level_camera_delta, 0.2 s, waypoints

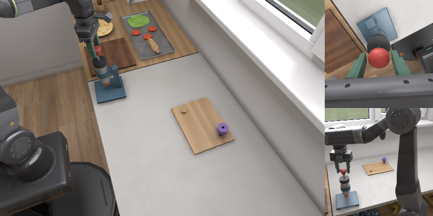R -274 549 711, 0 100 0, -7 0 -100, 49. Base. Camera 792, -1 79 61, 100 2 0

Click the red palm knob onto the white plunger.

R500500500500500500527 B500500500
